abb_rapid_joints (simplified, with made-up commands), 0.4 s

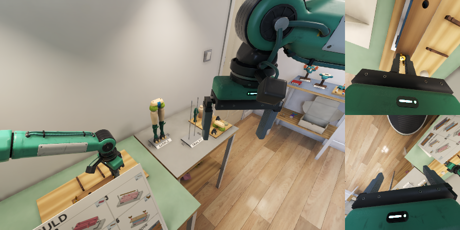R joints 122 42 -86 121 -56 98 -97, 401 -140 1247, 0 0 -100, 0 100 0, 110. L joints 90 41 -118 94 88 -62 17, 597 248 835, 0 0 -100, 59 80 0, 14. Torso joints 665. Base. Camera 144 -2 1474, 82 -2 -57, -3 -100 0
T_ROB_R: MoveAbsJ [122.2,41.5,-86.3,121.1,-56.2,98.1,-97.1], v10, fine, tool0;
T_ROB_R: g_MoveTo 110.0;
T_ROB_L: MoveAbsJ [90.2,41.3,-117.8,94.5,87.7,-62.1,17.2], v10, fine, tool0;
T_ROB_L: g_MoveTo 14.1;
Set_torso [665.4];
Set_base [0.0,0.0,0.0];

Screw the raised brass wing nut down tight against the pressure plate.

T_ROB_R: MoveAbsJ [121.8,41.6,-86.6,121.6,-56.8,97.7,-96.9], v10, fine, tool0;
T_ROB_L: MoveAbsJ [89.6,41.0,-117.9,93.8,87.6,-61.6,-34.9], v10, fine, tool0;
T_ROB_L: g_MoveTo 8.1;
Set_torso [670.8];
